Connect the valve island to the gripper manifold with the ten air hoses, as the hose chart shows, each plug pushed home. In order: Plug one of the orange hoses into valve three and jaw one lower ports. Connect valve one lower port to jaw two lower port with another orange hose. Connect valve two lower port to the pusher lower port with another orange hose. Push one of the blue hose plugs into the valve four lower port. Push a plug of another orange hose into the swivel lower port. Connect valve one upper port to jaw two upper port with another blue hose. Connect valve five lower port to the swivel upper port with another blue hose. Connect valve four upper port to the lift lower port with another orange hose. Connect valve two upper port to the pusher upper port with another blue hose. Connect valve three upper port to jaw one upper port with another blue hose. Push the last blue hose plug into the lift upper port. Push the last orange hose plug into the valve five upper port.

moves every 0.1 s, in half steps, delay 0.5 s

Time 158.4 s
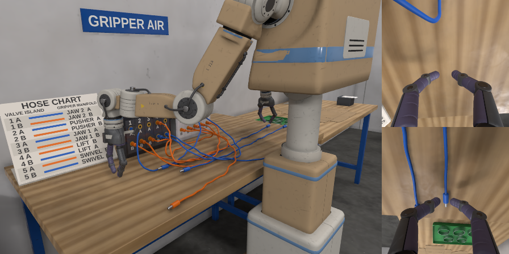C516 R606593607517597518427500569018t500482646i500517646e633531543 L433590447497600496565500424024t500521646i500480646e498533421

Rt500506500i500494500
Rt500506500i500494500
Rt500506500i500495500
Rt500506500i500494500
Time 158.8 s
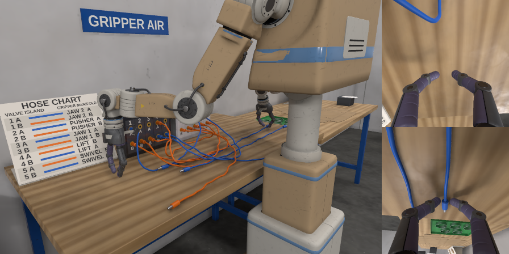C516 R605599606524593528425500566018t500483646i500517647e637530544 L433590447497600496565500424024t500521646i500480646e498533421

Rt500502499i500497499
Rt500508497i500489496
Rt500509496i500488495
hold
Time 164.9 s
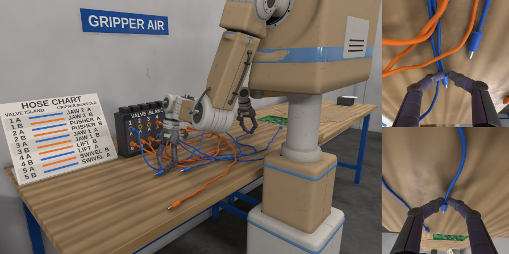C516 R572596568523593528425499566003t500490647i500510647e622536531 L471599469482597483570501428006t500513645i500490644e510539417

Lt500496500
Lt500495500
Lt500495500
Lt500495500
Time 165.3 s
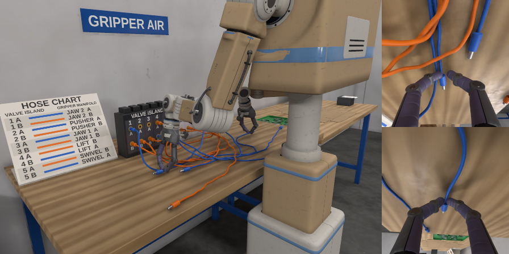C516 R572596568523593528425499566003t500490647i500510647e622536531 L471599469482597483570501428008t500510646i500486646e510539417

Lt500498499i500503500
Lt500494497i500510497
Lt500490494i500517493
Lt500489494i500517493
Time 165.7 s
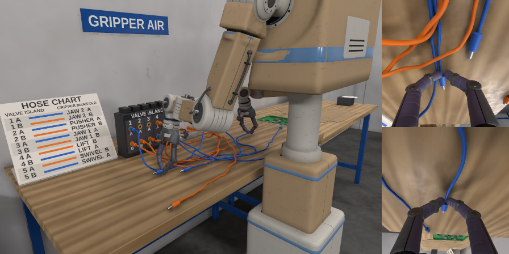C516 R572596568523593528425499566003t500490647i500510648e622536531 L471599469482597483570501428002t500505646i500486646e510539417

L502498498t500492496i500513495
Lt500496498i500507498
Lt500497498i500506498
L502496498t500497499i500506498
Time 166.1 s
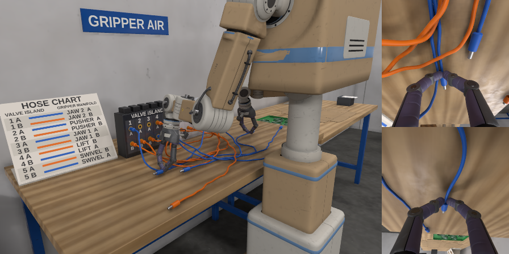C516 R572596568523593528425499566003t500490647i500510648e622536531 L471599469482597483570501428000t500501645i500489645e510539417

L502484498t500502500i500502499
L502470498502500500500t500512501i500496500
L500470500509500491500t500519501i500491501
L498478498515500485500i500490501
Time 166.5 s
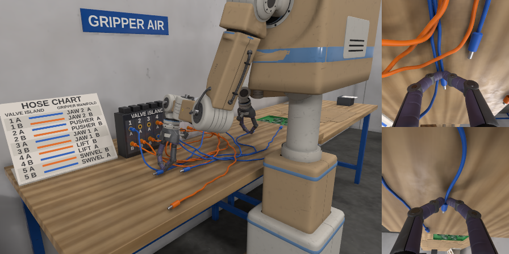C516 R572596568523593528425499566003t500490647i500510648e622536531 L471599469482597483570501428000t500501645i500489646e510539417

L500482496516500482500t500510500i500493501
L500480496514500483500
L502476498509500489500
L502472500
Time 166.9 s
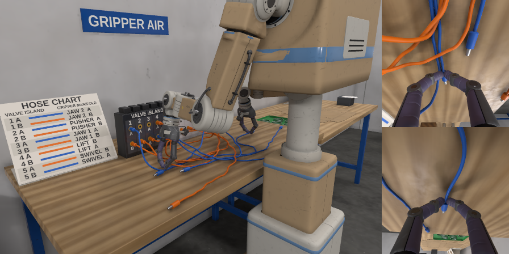C516 R572596568523593528425499566003t500490647i500510648e622536531 L471595469483597485570501428003t500508646i500488645e510539416

L502480498
hold
hold
hold
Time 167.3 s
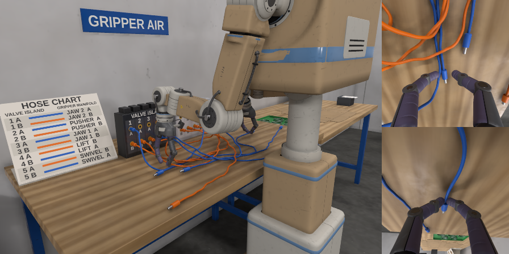C516 R572596568523593528425499566003t500490647i500510648e622536531 L471591469496600496570500428025t500521646i500480646e516540419

hold
hold
hold
L502496500
hold
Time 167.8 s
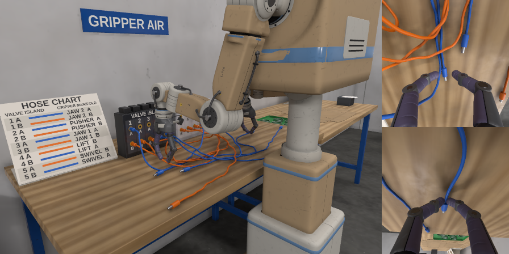C516 R572596568523593528425499566003t500490647i500510648e622536531 L471588469496600496570500428025t500521646i500480646e516540419

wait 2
L491512493500494500500t500499500i500501500
L483526486500490500500
L483532486500490500500
L489530487500492500500
L495524492500494500500
L501518494
L511510489
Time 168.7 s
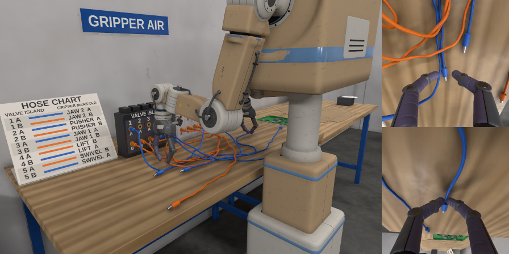C516 R572596568523593528425499566003t500491647i500510648e622536531 L470590468496600496572500430025t500521646i500480646e516540419

L522504482
L528500477
L526500480496500504500
L522498504478500520500t500496499i500506498
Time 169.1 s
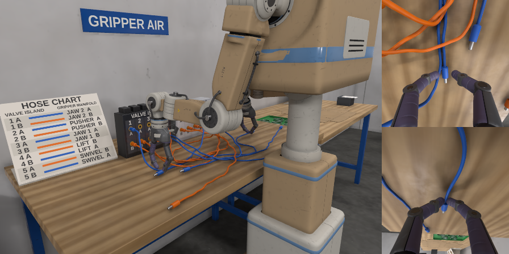C516 R572596568523593528425499566003t500491647i500510648e622536531 L467597466497600496575499434023t500520646i500480646e516540420

L518498524457500536500t500497500i500503500
L510504519459500536500t500496499i500507498
L503508508t500501501i500499501
L504508504496500504500t500497499i500504499
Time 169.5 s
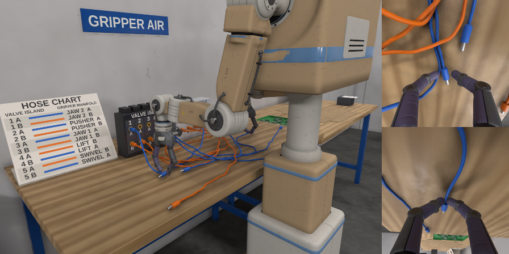C516 R572596568523593528425499566003t500491647i500510648e622536531 L471598463496600496575500434024t500520646i500480647e519541416

Lt500496500i500502501
Lt500496500i500503501
Lt500497501i500503501
Lt500496500i500504500
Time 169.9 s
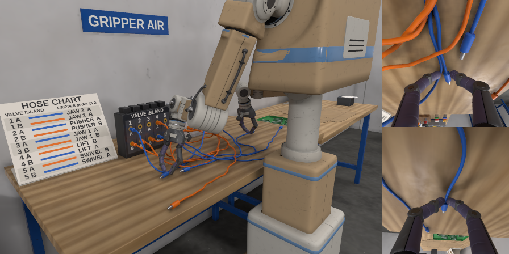C516 R571596568523593528425500566003t500491647i500510648e621536531 L474599466475593472575500434016t500517645i500484646e507538416

Lt500496500i500505500
Lt500495500i500505500
Lt500496500i500505500
Lt500495500i500501499
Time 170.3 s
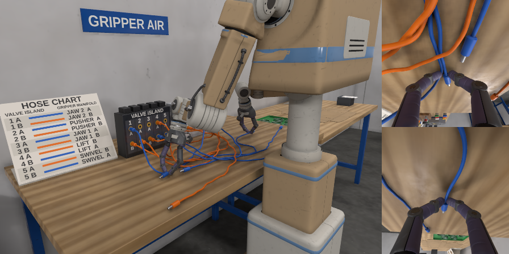C516 R572596568523593528425499566003t500491647i500510648e622536531 L474599466475593472575501434011t500514646i500486646e506537417

Lt500498499i500505498
Lt500494497i500511495
Li500512496
hold
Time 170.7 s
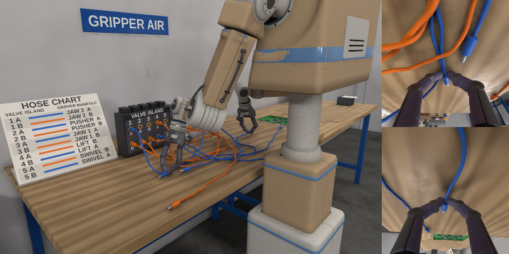C516 R572596568523593528425499566003t500491647i500510648e622536531 L474599466475593472575501434006t500510646i500487647e506537417

hold
hold
hold
hold
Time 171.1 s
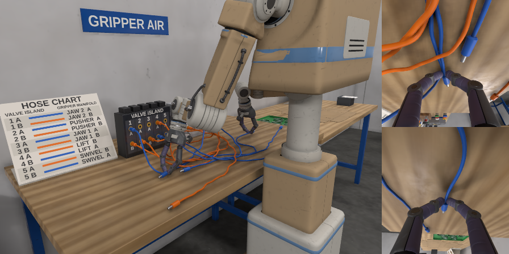C516 R572596568523593528425499566003t500491647i500510648e622536531 L474599466475593472575501434003t500508646i500488647e506537417

hold
hold
hold
hold
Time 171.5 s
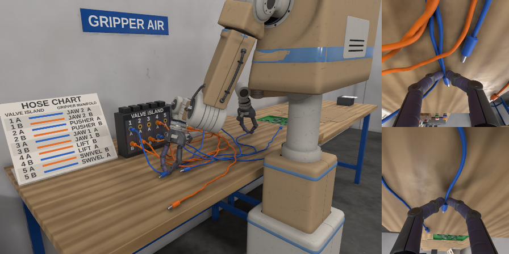C516 R572596568523593528425499566003t500491647i500510648e622536531 L474599466475593472575501434003t500508646i500488647e506537417

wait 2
Lt500494498i500512496
Lt500493497i500513495
Lt500492496i500514494
Lt500491496i500515494
Li500517493
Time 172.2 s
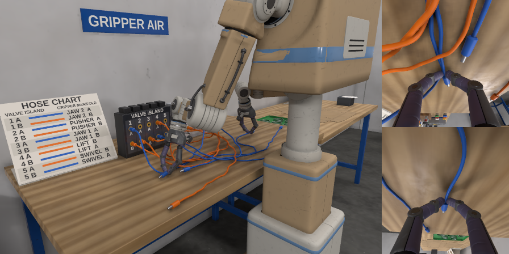C516 R572596568523593528425499566003t500491647i500510648e622536531 L474599466475593472575501434003t500508646i500488647e506537417

Lt500490495i500518492
Lt500489495i500519492
Li500520491
Lt500488494i500521490
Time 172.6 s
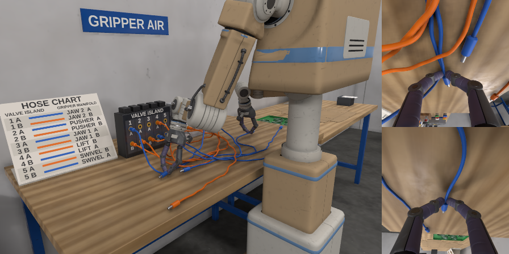C516 R572596568523593528425499566003t500491647i500510648e622536531 L474599466475593472575501434002t500507646i500489647e506537417

hold
hold
hold
hold
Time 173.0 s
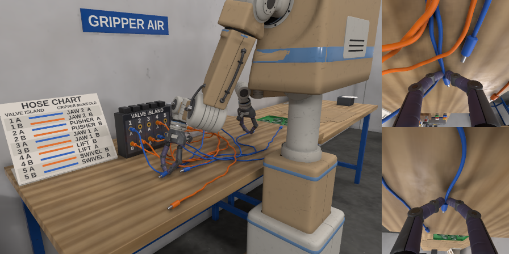C516 R572596568523593528425499566003t500491647i500510648e622536531 L474599466475593472575501434002t500507646i500489647e506537417

hold
hold
hold
hold
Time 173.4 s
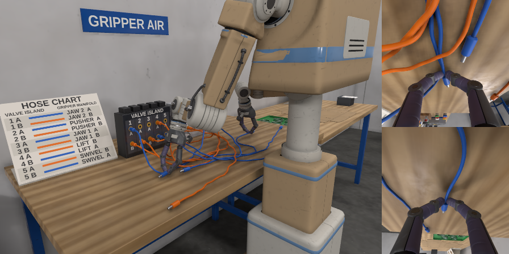C516 R572596568523593528425499566003t500491647i500510648e622536531 L474599466475593472575501434001t500507645i500489647e506537417

hold
hold
hold
hold
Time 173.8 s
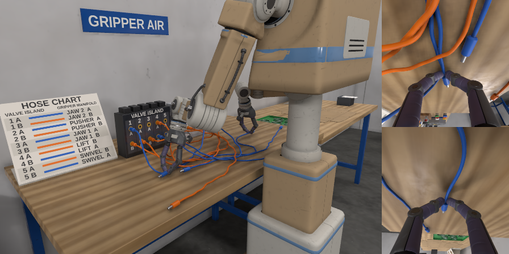C516 R572596568523593528425499566003t500491647i500510648e622536531 L474599466475593472575501434001t500507645i500489647e506537417

hold
hold
hold
hold
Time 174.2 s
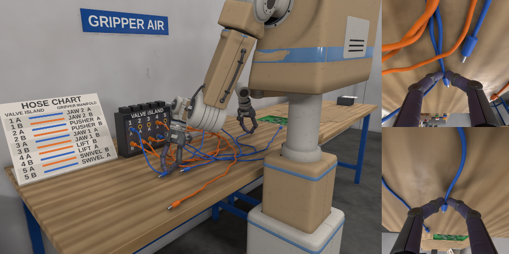C516 R572596568523593528425499566003t500491647i500510648e622536531 L474599466475593472575501434001t500507645i500489647e506537417

hold
hold
hold
hold
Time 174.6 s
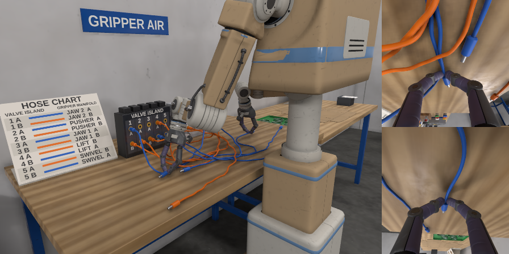C516 R572596568523593528425499566003t500491647i500510648e622536531 L474599466475593472575501434001t500507645i500489647e506537417

hold
hold
hold
hold
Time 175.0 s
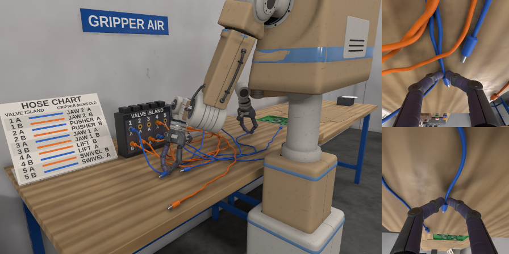C516 R572596568523593528425499566003t500491647i500510648e622536531 L474599466475593472575501434001t500507645i500489647e506537417

hold
hold
hold
hold
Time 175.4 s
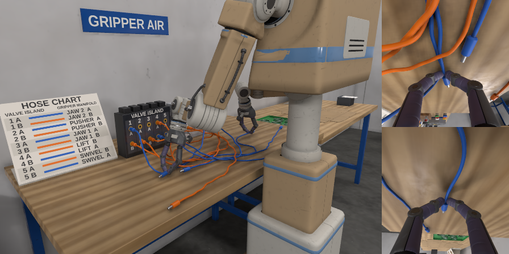C516 R572596568523593528425499566003t500491647i500510648e622536531 L474599466475593472575501434001t500507645i500489647e506537417

hold
hold
hold
hold
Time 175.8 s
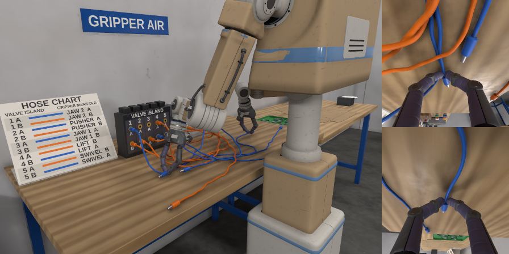C516 R572596568523593528425499566003t500491647i500510648e622536531 L474599466475593472575501434001t500507645i500489647e506537417

hold
hold
hold
hold
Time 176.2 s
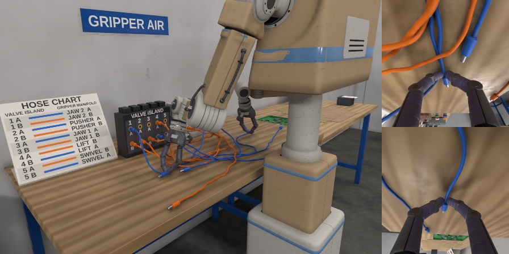C516 R572596568523593528425499566003t500491647i500510648e622536531 L474599466475593472575501434001t500507645i500489647e506537417

hold
hold
hold
hold
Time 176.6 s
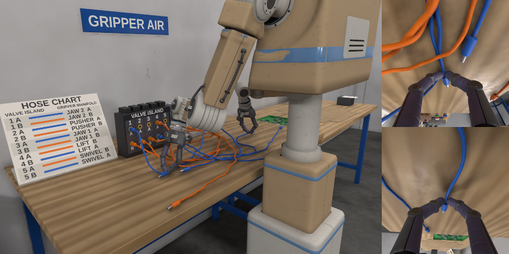C516 R572596568523593528425499566003t500491647i500510648e622536531 L474599466475593472575501434001t500507645i500489647e506537417

hold
hold
hold
hold
hold
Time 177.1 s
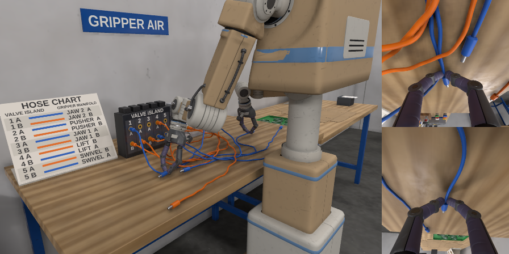C516 R572596568523593528425499566003t500491647i500510648e622536531 L474599466475593472575501434001t500507645i500489647e506537417

hold
hold
hold
hold
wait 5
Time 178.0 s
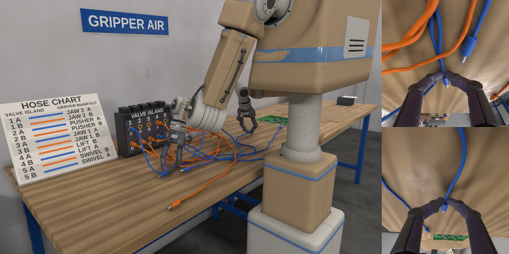C516 R572596568523593528425499566003t500491647i500510648e622536531 L474599466475593472575501434001t500507645i500489647e506537417

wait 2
R496484500 L500484500
R490470503 L494464503
R484458503 L484448505t500490496i500518492
R482452506 L476440506t500495498i500512495
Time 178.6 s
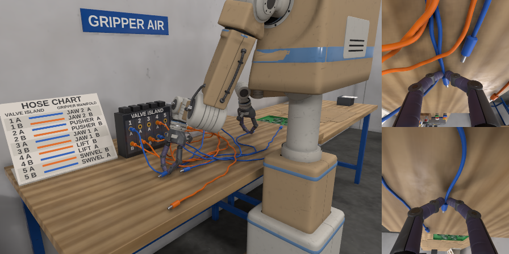C516 R572596568523593528425499566003t500491647i500510648e622536531 L474599466475593472575501434001t500507645i500489647e506537417

R482452506 L474442506t500496498i500510496
R486462503 L480456504t500496498
R494478501 L488472503t500495498i500511496
R498490500
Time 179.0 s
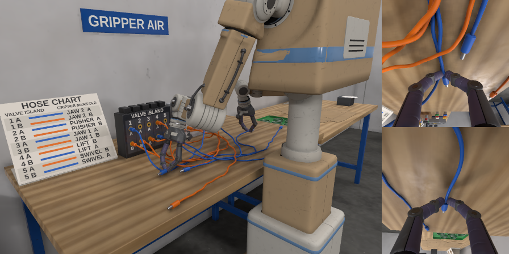C516 R570593569523593528425499566003t500491647i500510648e620536531 L474596467475593472575500434001t500507645i500489647e505537417

R502496500
hold
hold
hold
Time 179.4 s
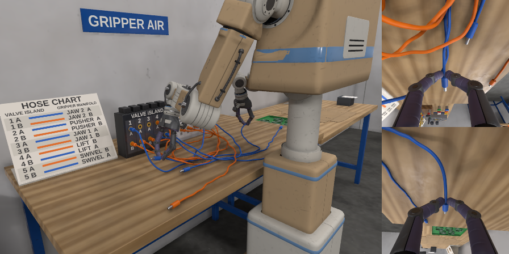C516 R567584570523593527425499566002t500491647i500510648e616534531 L469585468475593472575500434002t500507646i500489647e502535419

hold
hold
hold
hold
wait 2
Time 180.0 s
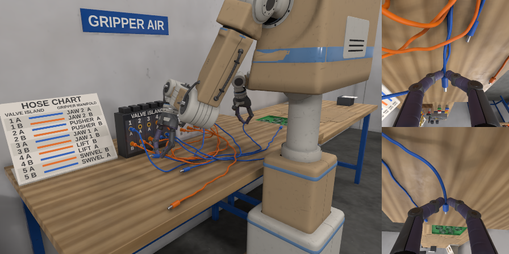C516 R566583570523593528425499566002t500491647i500510648e616534531 L468584468475593472575500434002t500508646i500489647e501535419

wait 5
Li500511495
Lt500494497
Lt500493497i500512495
hold
hold
Li500513494
Lt500492497
Li500514494
hold
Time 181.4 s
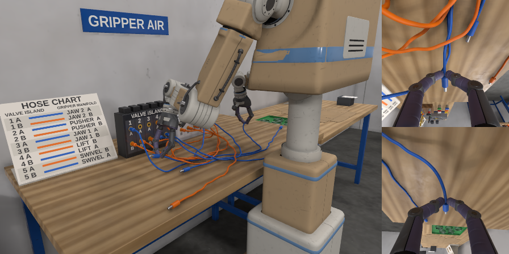C516 R566583570523593528425499566002t500491647i500510648e616534531 L468584468475593472575500434002t500508646i500489647e501535419

Lt500492496
Lt500491496i500515493
hold
Li500516493
hold
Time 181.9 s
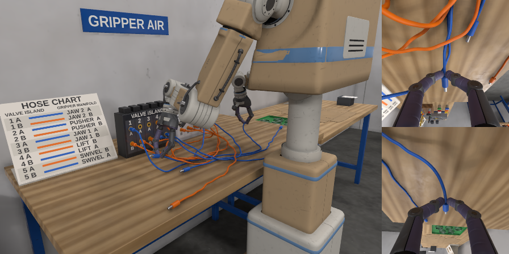C516 R566583570523593528425499566002t500491647i500510648e616534531 L468584468475593472575500434002t500508646i500489647e501535419

Lt500490495i500517492
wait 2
Li500518492
Lt500489495
Li500518491
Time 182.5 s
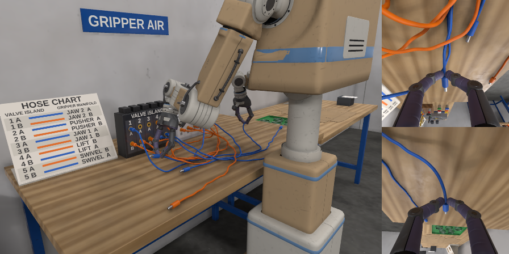C516 R566583570523593528425499566002t500491647i500510648e616534531 L468584468475593472575500434002t500507646i500489647e501535419

hold
Li500519491
hold
Lt500488494
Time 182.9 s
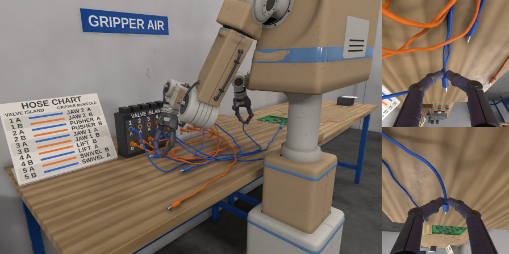C516 R566583570523593528425499566002t500491647i500510648e616534531 L468584468475593472575500434001t500507646i500489647e501535419

Li500520490
hold
Lt500487494i500521490
hold
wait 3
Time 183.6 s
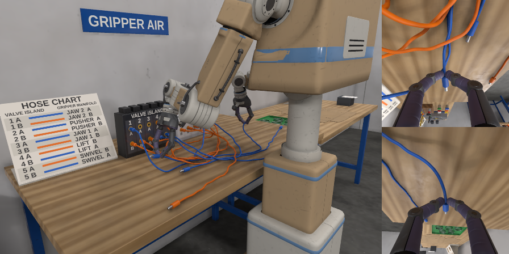C516 R566583570523593528425499566002t500491647i500510648e616534531 L468584468475593472575500434001t500507646i500490647e501535419

hold
hold
hold
hold
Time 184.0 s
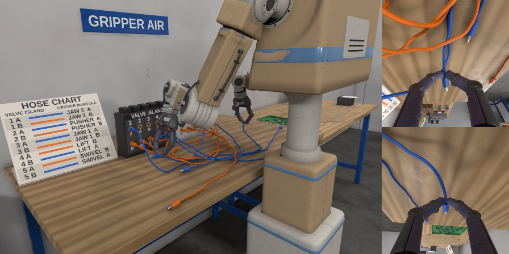C516 R566583570523593528425499566002t500491647i500510648e616534531 L468584468475593472575500434001t500507646i500490647e501535419

hold
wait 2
Lt500490495i500517492
Lt500494498i500510496
hold
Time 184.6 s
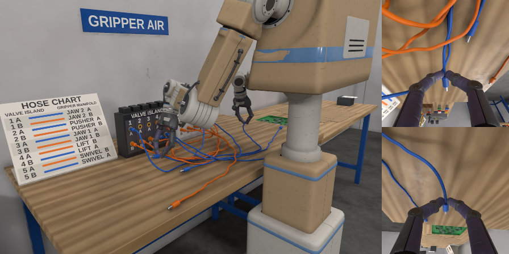C516 R566583570523593528425499566002t500491647i500510648e616534531 L468584468475593472575500434001t500507646i500490647e501535419

hold
hold
hold
hold
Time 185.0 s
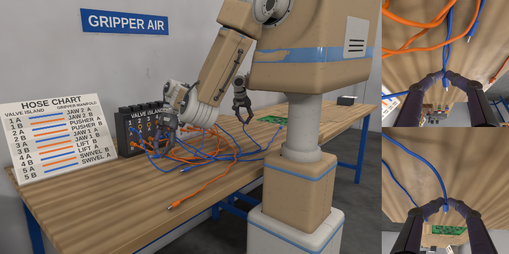C516 R566583570523593528425499566002t500491647i500510648e616534531 L468584468475593472575500434001t500508646i500490647e501535419

hold
hold
hold
hold
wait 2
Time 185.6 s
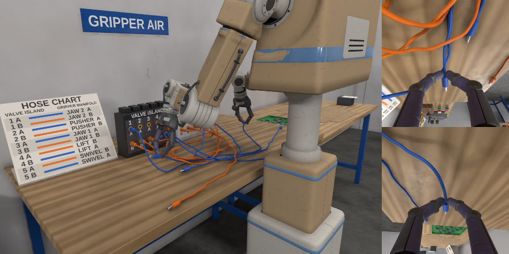C516 R566583570523593528425499566002t500491647i500510648e616534531 L468584468475593472575500434002t500508646i500489647e501535419

Lt500493497i500511495
Lt500492496i500513494
Lt500491496i500514494
Li500515493
Lt500490496i500516493
Lt500492496i500513494
Lt500494497i500510495
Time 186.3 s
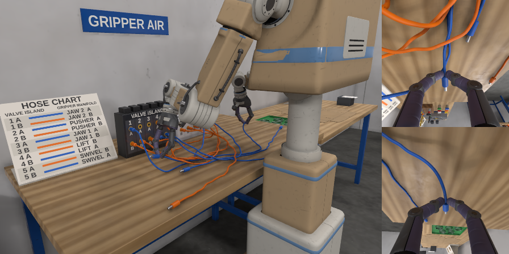C516 R566583570523593528425499566002t500491647i500510648e616534531 L468584468475593472575500434002t500508646i500489647e501535419

hold
Li500511496
Lt500493497
Lt500492497i500513495
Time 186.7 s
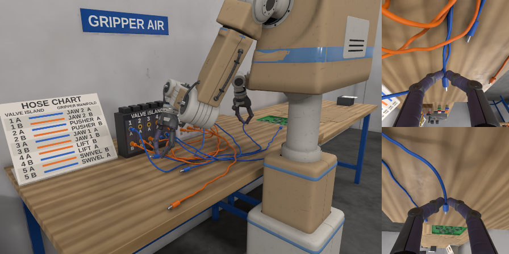C516 R566583570523593528425499566002t500491647i500510648e616534531 L468584468475593472575500434001t500507646i500489647e501535419

Lt500491496i500514494
Lt500492496i500513494
Lt500494497i500510495
hold
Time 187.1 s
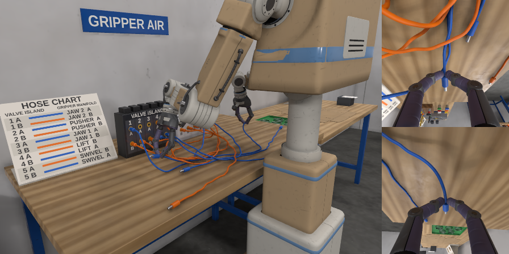C516 R566583570523593528425499566002t500491647i500510648e616534531 L468584468475593472575500434002t500508646i500489647e501535419

Li500510496
Lt500493497i500511495
Li500512495
Lt500492496i500514494
